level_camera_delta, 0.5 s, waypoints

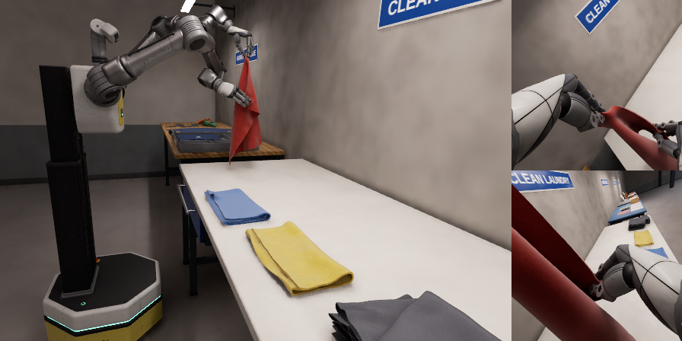R -38 43 1543, 77 57 28, 34 0 -94, 0, tips 17 39 135, 25 54 136, 6 54 136, -11 52 131. L -49 -176 1610, 25 96 9, -96 24 11, 0, tips 17 -41 134, 25 -56 136, 5 -53 136, -11 -51 131. Base. Camera 1227, 1 24 97, 100 -3 0

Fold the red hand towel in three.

R500500500t504534485i496482492m500491495r500500500 L500500500t503470486i496520491m501511494r500499500
